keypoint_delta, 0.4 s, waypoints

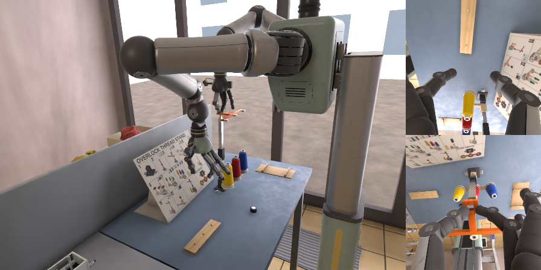R 68 291 1183, -2 100 0, 54 1 84, 9, tips 0 -16 143, 23 78 145, 0 11 144, -23 78 145. L -28 455 888, 0 100 -1, -86 0 52, 54, tips 0 37 145, 23 -102 129, 0 -35 147, -23 -103 129. Base. Camera 701, -2 33 94, 100 5 0

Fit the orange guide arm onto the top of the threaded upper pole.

R501507503505501507495501492t500520490i500500500m500472483r500501500 L500500500496500502504500497t500500500i500500500m500500500r500499500 B500500500
